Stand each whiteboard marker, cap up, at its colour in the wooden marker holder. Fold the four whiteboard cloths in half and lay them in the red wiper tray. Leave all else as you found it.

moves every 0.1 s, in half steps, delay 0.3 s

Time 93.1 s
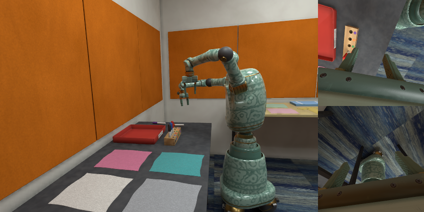C510 R567602810510598484563507578110e634544813 L557551636501600500598500478059e605486583

R520482500496496487500
R516486501496498490500
R511488500497498494500
R508492500499498496500
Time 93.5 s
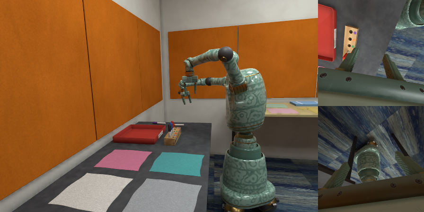C510 R574597809522595479563502578110e633541813 L557551636501600500598500478059e605486583

hold
hold
hold
B501506503
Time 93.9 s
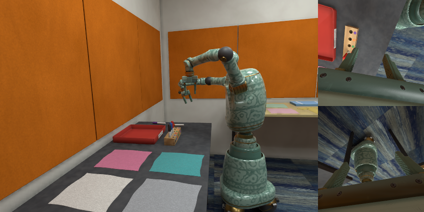C510 R577594809529593477561500579110e633540813 L557551636501600500598500478059e605486583

B503519510
B504534518
B505545524
B506553528
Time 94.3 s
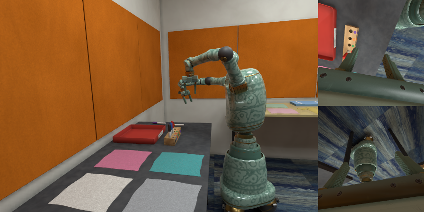C510 R576595808529593477561501579110e632540812 L557551634500600500598500479059e605486581

B506554529
B506551527
B505542522
B504531517
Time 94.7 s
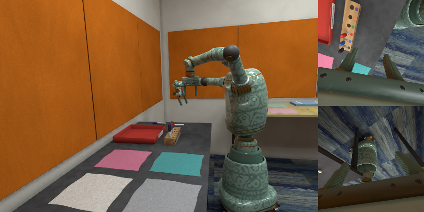C510 R559594779531593480554500584110e617540790 L554551604501600500599500487059e606486559

B502516509
hold
B503502502
R503500503 B506504504
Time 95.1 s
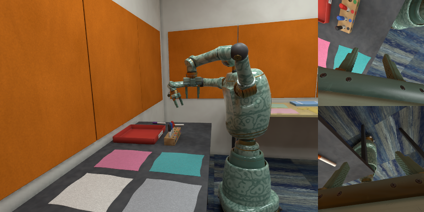C510 R547594754533593482549500587110e603540768 L553551580501600501600500493059e609486536

B509507507
B511509509
B514511511
B516513512
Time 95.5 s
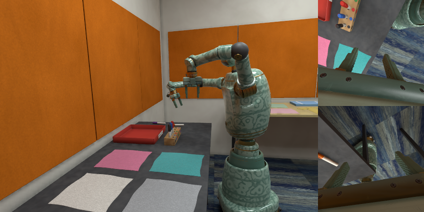C510 R546595754532593482549500587110e600540765 L553551580500600500600500493059e608486534

B518515514
B520516515
B522517517
B523519518
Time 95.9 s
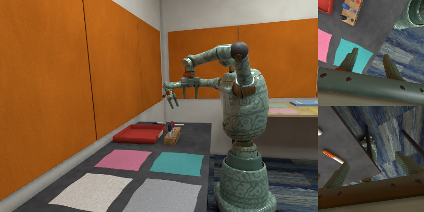C510 R534595744533593483545500589110e590540759 L548551570500600500600500497059e606486527

B523520518
B524520518
B525520519
B525520519
